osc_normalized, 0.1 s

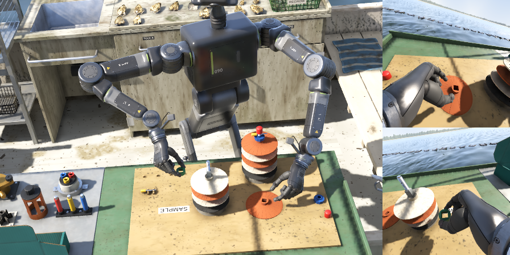R 395 -341 136, 43 52 -74, 77 -63 0, 17, tips 15 23 124, 15 67 126, 7 44 66, -10 41 59, -21 41 53. L 586 -39 64, -18 -74 -65, -97 24 0, 24, tips 15 -20 124, 15 -74 125, 7 -43 75, -10 -41 66, -21 -39 60. Base. Camera 1807 -693 1538, -74 22 -64, 34 94 -8

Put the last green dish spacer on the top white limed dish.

[0.055, 0.030, 0.127, 0.000, 0.000, -0.007, 0.97, 0.000, 0.000, 0.000, 0.000, 0.000, 0.000, 0.000, 0.000, 0.000, 0.000, 0.000, 0.000, 0.000, 0.000, 0.000, 0.000, 0.000, 0.000, 0.000, 0.000, 0.000, 0.50, 0.000, 0.000, 0.000, 0.000, 0.000, 0.000, 0.000, 0.000, 0.000, 0.000, 0.000, 0.000, 0.000, 0.000, 0.000, 0.000, 0.000, 0.000]
